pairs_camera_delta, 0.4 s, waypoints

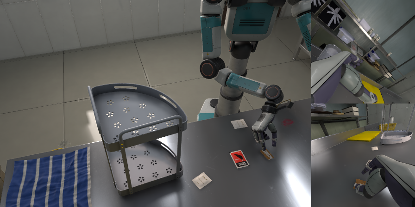R 473 176 1144, 30 95 6, -92 30 -26, 17, tips 15 22 122, 15 73 123, 6 36 87, -9 31 79, -18 32 70. L 594 -140 799, -91 36 -21, -41 -68 61, 93, tips 15 10 122, 21 -103 119, 4 -105 123, -13 -106 119, -28 -101 98. Camera 1003, -3 -70 -71

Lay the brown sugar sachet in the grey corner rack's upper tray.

R: position x=-1 y=+5 z=+6 grip=-1 thumb thumb_x=+0 thumb_y=+0 thumb_z=+0 index index_x=+0 index_y=+0 index_z=+0 middle middle_x=+0 middle_y=+0 middle_z=+0 ring ring_x=+0 ring_y=-1 ring_z=+0 little little_x=+0 little_y=+0 little_z=+1 | L: position x=-1 y=+0 z=+0
